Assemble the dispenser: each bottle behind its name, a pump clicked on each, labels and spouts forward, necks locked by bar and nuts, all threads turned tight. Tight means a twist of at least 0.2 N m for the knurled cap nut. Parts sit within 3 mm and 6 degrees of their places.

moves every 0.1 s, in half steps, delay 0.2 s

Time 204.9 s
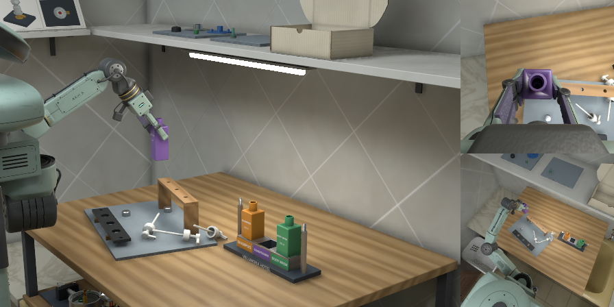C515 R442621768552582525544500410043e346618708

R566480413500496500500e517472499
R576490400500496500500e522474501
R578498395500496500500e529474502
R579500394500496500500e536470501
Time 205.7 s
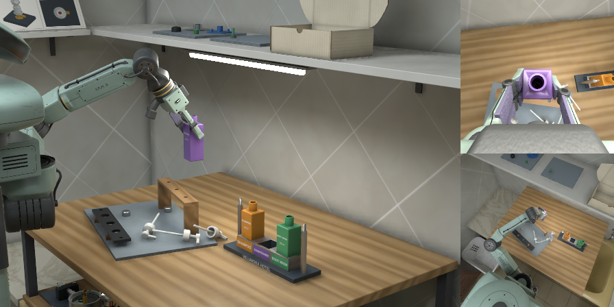C515 R472614728550582529550500413043e358603707

R581500393e601498509
R579500394500496500500e604492501
R579500392499496498500e615500496
R578500395499496498500e614494486
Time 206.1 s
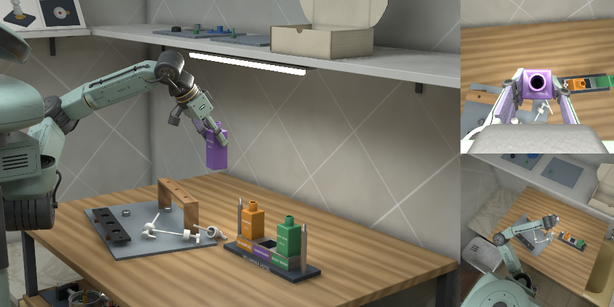C515 R489614706549582530552500415043e376600709

R577500397500496500500
R577502397500496500500e611484465
R567514406502496499500e604504468
R562530415499496498500
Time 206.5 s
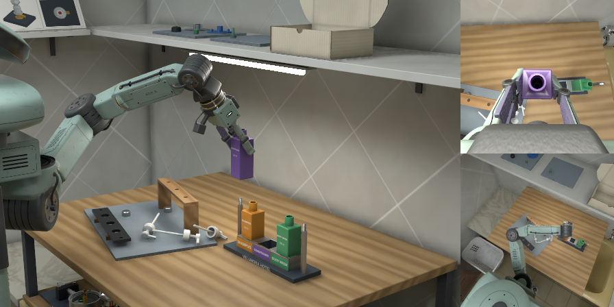C515 R505614683547582532555500417043e400597705

R551550433499496498500
R539566450
R526586464500498500500e532528494
R518602477e521536504
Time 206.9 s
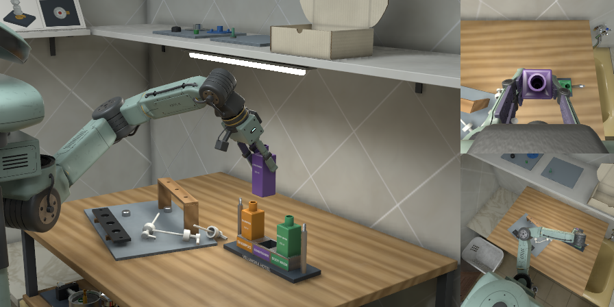C515 R518622666547582534558500419043e420598699

R508604488e511542510
R501594497499500498500e504542514
R498564501
R498532501
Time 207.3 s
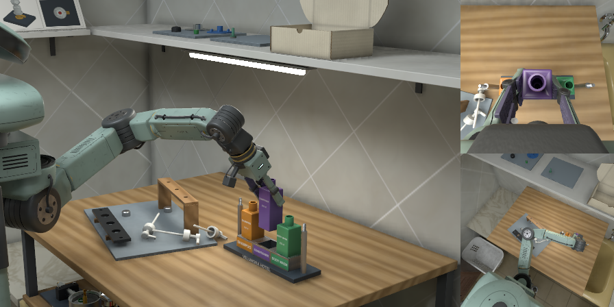C515 R521643662546582534559500419043e425606699

hold
R500502500
hold
hold
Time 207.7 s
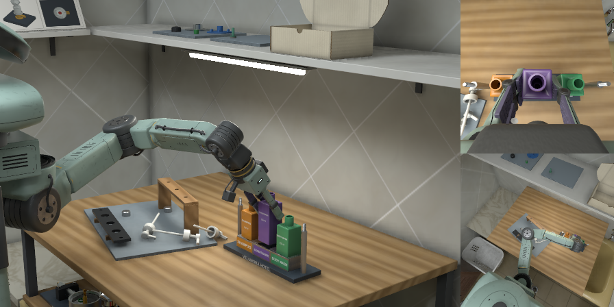C515 R521649662547582534559500419043e425610700

hold
R500500500500498500500
hold
R500504500
R500508500
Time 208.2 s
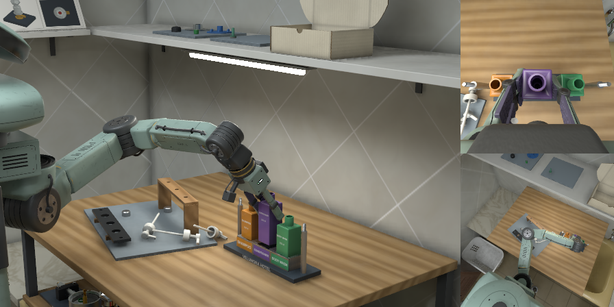C515 R521649662546582534560500420043e425610700

R500510500
R500512500
R499512498
R499512498
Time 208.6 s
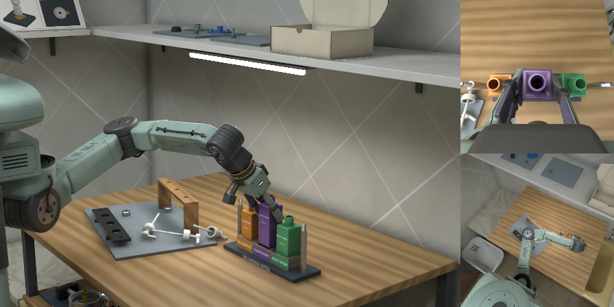C515 R521651662546582534560500420043e425611700

R500512500
R500512500
R500510500
R500510500
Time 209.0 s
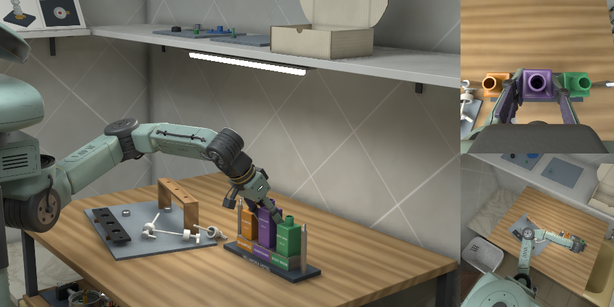C515 R521654662546582535560500420043e425612701

R500512500
R500512500
R500512500
R500512500e500498500
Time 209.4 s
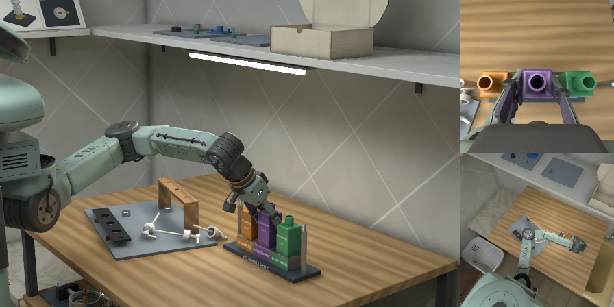C515 R521656662546582534560500420043e426614701

R500512500
R500510500
R499508498
R499506498
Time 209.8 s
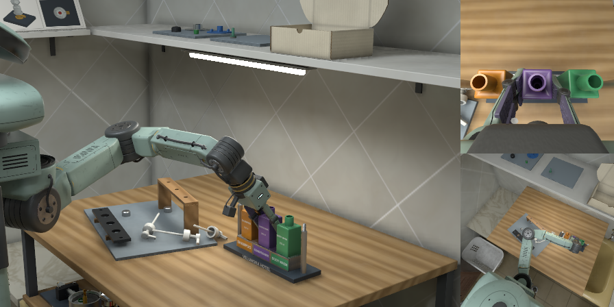C515 R521659662546582534560500420043e425614701

hold
hold
R500504500499502503511
hold
R500500500500500500500
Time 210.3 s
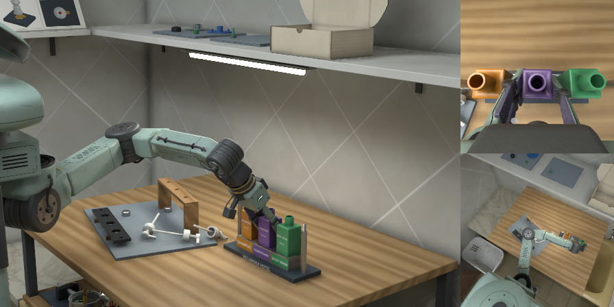C515 R521659662547581535560500420043e426615701

hold
R497494499
R493488494
R484472490
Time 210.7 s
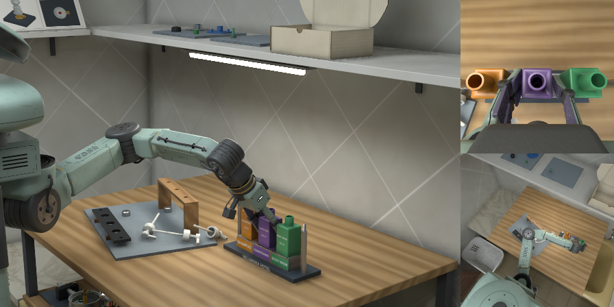C515 R521660662546582534560500420054e426615701

R477456482
R467442484501506502508e481468502
R461434496501516506500e465466509
R441446520503530512500
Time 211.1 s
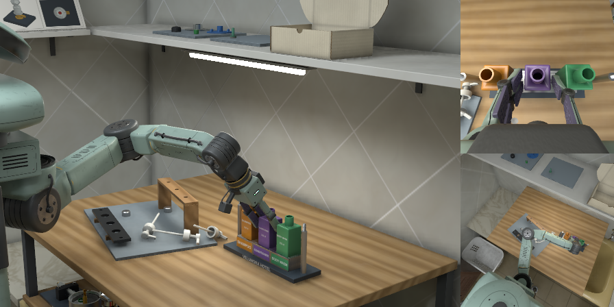C515 R518654660546582534559500420054e425612701

R414476543504544518500
R393498559505552522500
R385506565505554522500e367538545
R381508567506556524500e362540534
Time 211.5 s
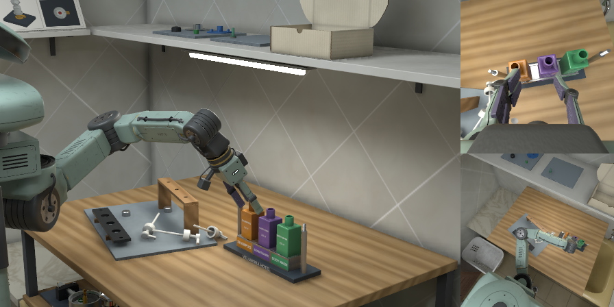C515 R505644663546585526541506409062e411609707

R382508564506556524500
R382508564506556524500
R382508564506556524500
R384508563504554524500e396532492
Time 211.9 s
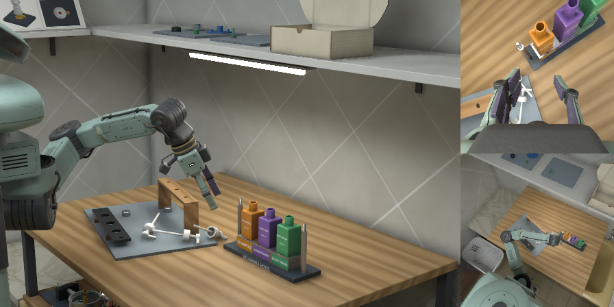C515 R480645676541590513501514401062e383619714

R381512567504556524500e385504479
R384516563505554522500e384478467
R386522563505554522500e387468459
R387526562506554524500e400462453
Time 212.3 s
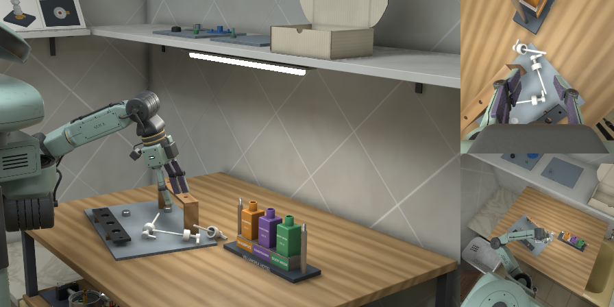C515 R455647690529596502459515410062e359626713

R386532563506554524500e409464449
R387536562507552521500e420474450
R393538559506550519500e430472448
R410534549506542517500e449480459
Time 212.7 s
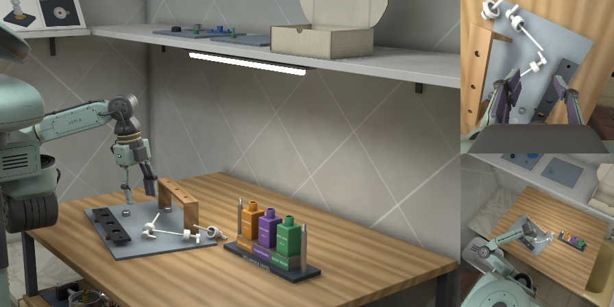C515 R431652704513599498426509434062e337619703

R439524534504530514500e471486474
R465514520501518508500e484486483
R488506508502508504500
hold
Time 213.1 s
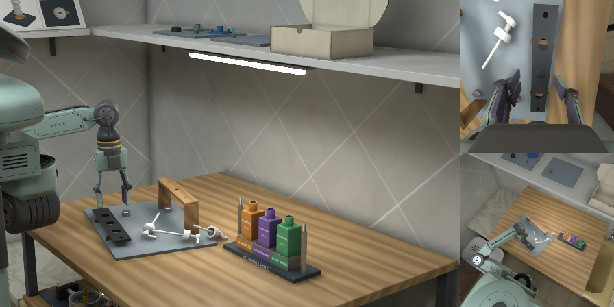C515 R412659714502600499409501459062e325616695

R502500499
R500500500
hold
hold
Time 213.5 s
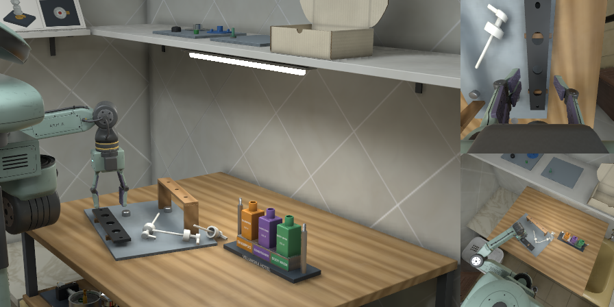C515 R411660715500600500407500463062e324614694

R500506500
R500516500
R500530500
R500542500
R499548498e496518500
R499546498
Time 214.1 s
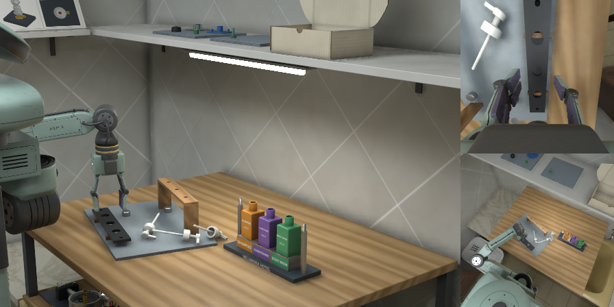C515 R411663715500600500407500463062e324616694

R499534498
R500522500
R500510500
hold
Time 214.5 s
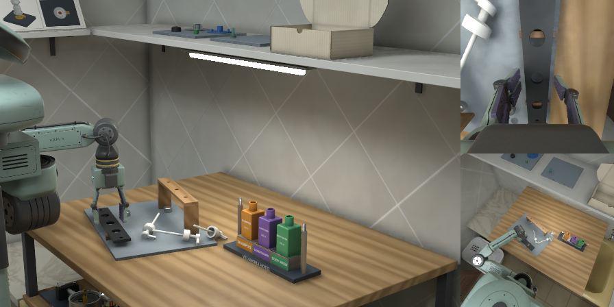C515 R410672715500600500407500462062e323620694

hold
R500500500500500500474
hold
hold
hold
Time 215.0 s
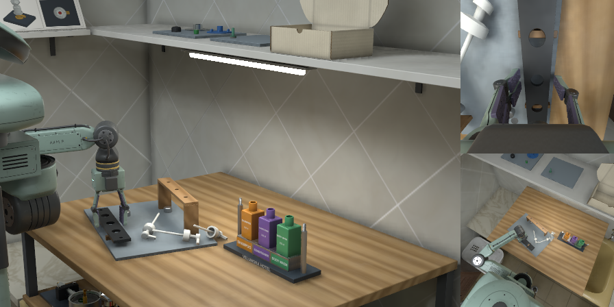C515 R410674715500600500407500462062e323621694

hold
hold
hold
hold
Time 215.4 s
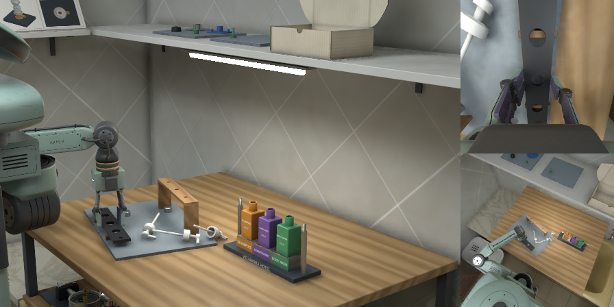C515 R410674715500600500407500462048e323621694

hold
hold
R500490500
R502476499
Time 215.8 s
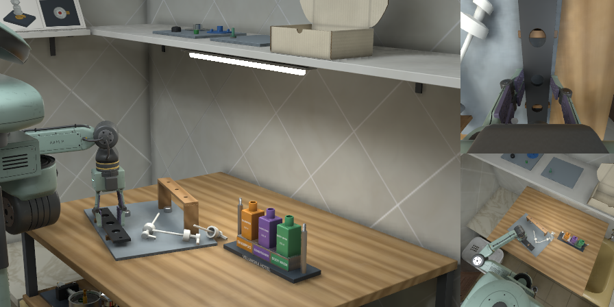C515 R410674715500600500407500462047e323621694

R504458498
R511442495e512466503
R535440484500498500500e531456515
R560444473500496500500e551454525
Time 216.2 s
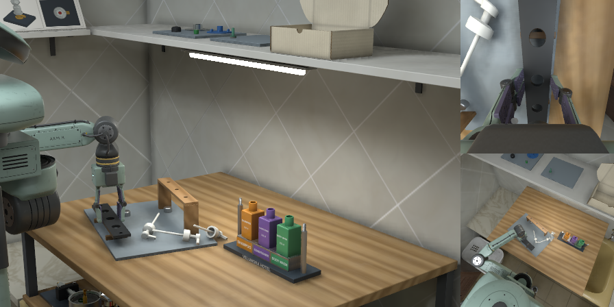C515 R411669714500600500407500462047e323619694

R579452462500494500500e568456535
R590454457500494500500e582454535
R594456455500494500500e587454533
R594456455500494500500e591456527
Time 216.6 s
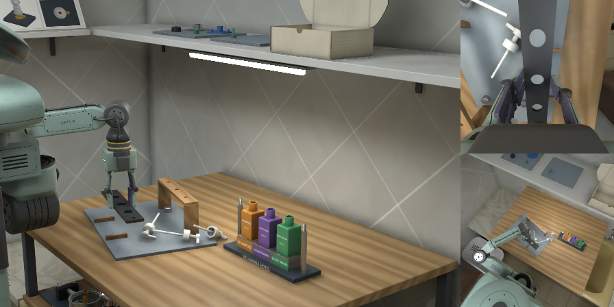C515 R422657709500600500408500460047e333610699

R594456455499494498500e592456520
R594458455499494498500e593458513
R596460455499494498500e602478517
R596466455500494500500e607494518
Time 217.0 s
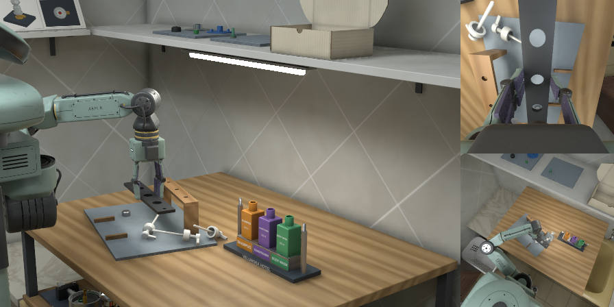C515 R442648699499600500410499456047e353600705

R596474455500494500500
R598478454501494497500
R599484453501494497500e610508501
R599494453501494497500
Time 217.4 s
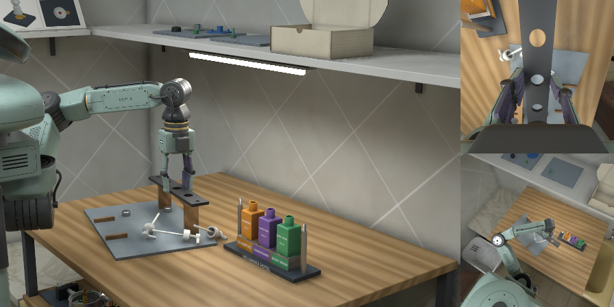C515 R463640690499600500412499452047e376596707

R601504452500494500500
R603504451500492500500
R603506451499492498500e603496465
R602508454501494497500e596496459
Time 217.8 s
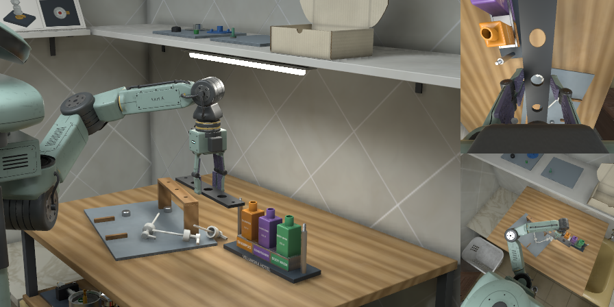C515 R484639679499600500415499448047e400596705

R602508454501494497500e595502453
R601510452501494497500e597508447
R588512458501494497500e581510450
R573510467501496497500e563510456
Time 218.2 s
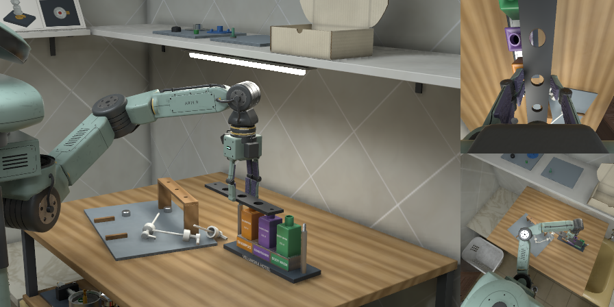C515 R506640669499600500418499443047e422596696

R541506484
hold
hold
R499500503
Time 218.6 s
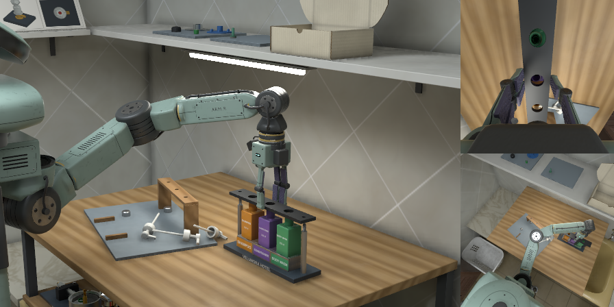C515 R521642661499600500419499441047e436598687

hold
R500500500
hold
R498498501500498500500
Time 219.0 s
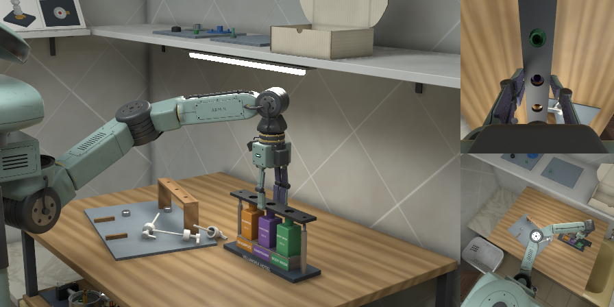C515 R521642661500600500419500441047e436599687

hold
R500500500500500500500
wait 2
R501502502
R501504502
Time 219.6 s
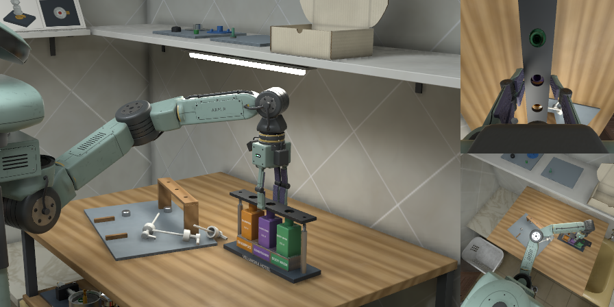C515 R521642662500600500420500440047e436599687

R501508502
R500510500
R498510501
R498510501
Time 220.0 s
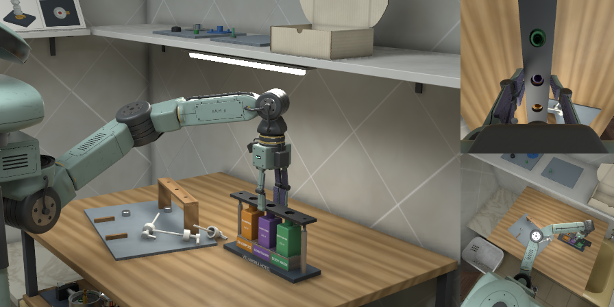C515 R521644662500600500420500440047e436599688

R500510500
R500510500
R500510500
R500508500
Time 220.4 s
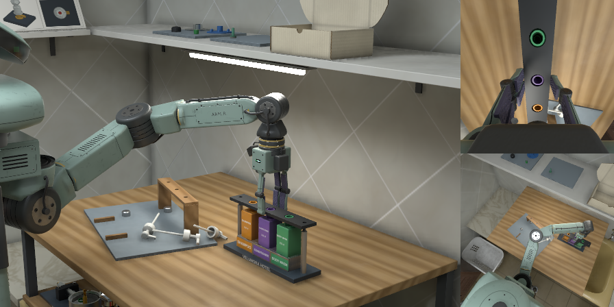C515 R521646662500600500420500440047e436600688

R500508500
R500510500
R500510500
hold
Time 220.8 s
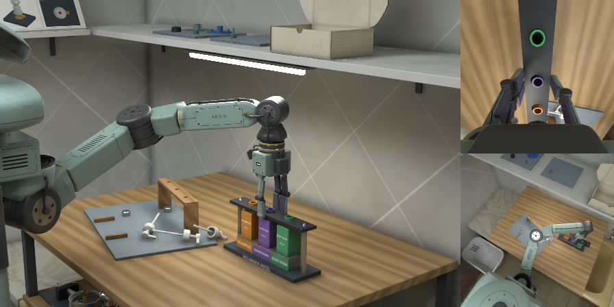C515 R521648662500600500420500440047e436601689

R500502500
hold
hold
R500502500500500500511
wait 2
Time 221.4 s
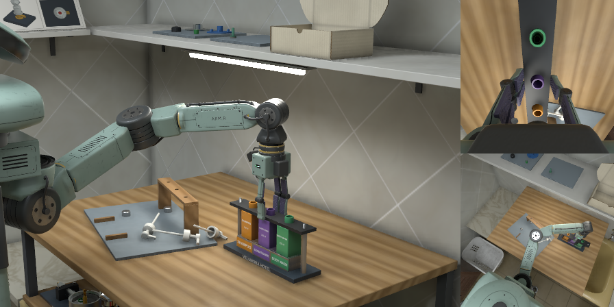C515 R521649662500600500420500440047e436602689

hold
hold
hold
R500494500
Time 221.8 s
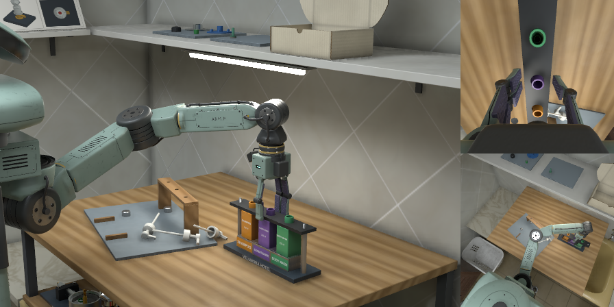C515 R521649662500600500420500440058e436602689

R500486500e499486494
R494474505
R481464515
R459466532500496500484
R434478552500494500500e435484540
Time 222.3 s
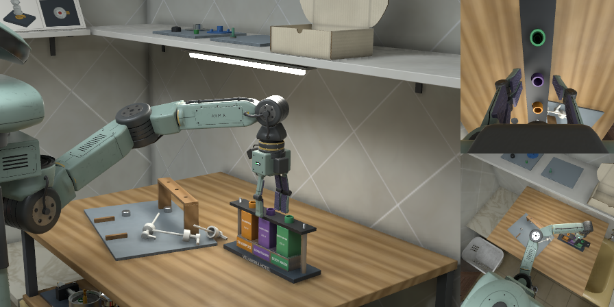C515 R520646662500600500420500441058e435600689

R418488566500494500500e415486549
R413492570498494501500e410490547
R415492569499494503500e411494540
R415492569501494502500e411498536
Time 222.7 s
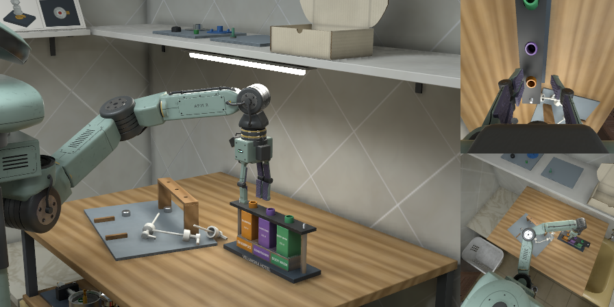C515 R508641672501600500422501438047e422597696

R412492568501494502500e410500530
R412492568498494501500e408500524
R416496567498494501500e412504520
R417502568501494502500e414506515
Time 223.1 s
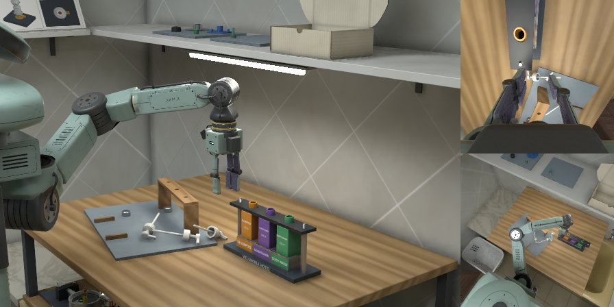C515 R489639687500600500425501434042e402596704

R415508569501494502500e415512512
R415512569499494503500e416516509
R416520567499494503500e417520507
R417526564501494502500e418524502
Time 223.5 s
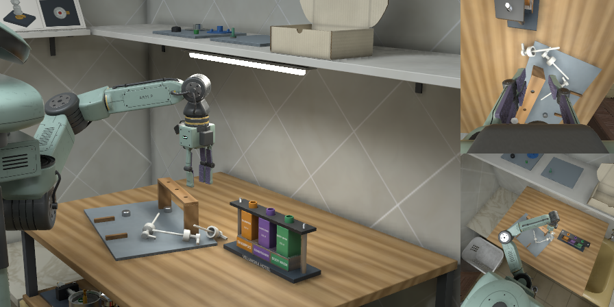C515 R471640702500600500428500431042e383598708

R418532566500494500500e420526499
R420536565500494500500e426526496
R418540566501494502500e429528493
R421538562501494502500e434528490
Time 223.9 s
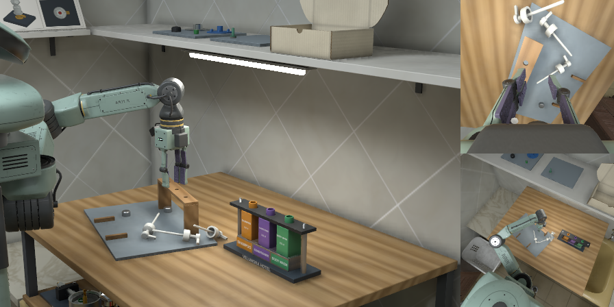C515 R454645716500600500431500428042e365603709

R421538562500494500500e438528489
R420538565500494500500e441528487
R421538564501494502500e448528486
R424536561501494502500e454526486
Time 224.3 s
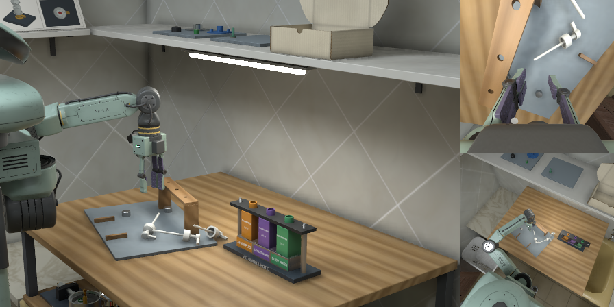C515 R436653729500600500434500425042e350609707

R439530550e464520488
R457520535500496500500e476512491
R476510520
hold
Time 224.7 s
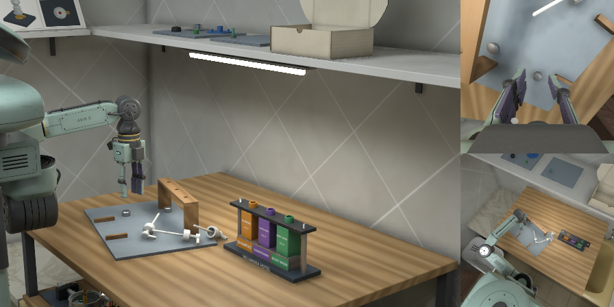C515 R421661742500600499437500422042e340615704

hold
hold
hold
hold
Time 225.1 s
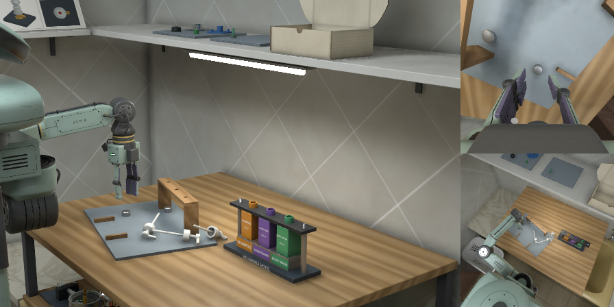C515 R418662745500600499438500422042e339615703

R500508500
R500516500
R499530498
R499542498
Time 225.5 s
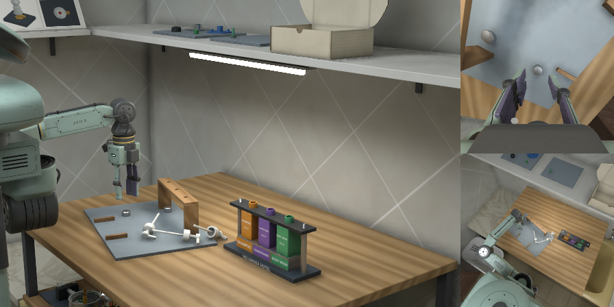C515 R418663745500600500438500422042e339616704

R500548500
R500546500e494518501
R499536498
R499522498
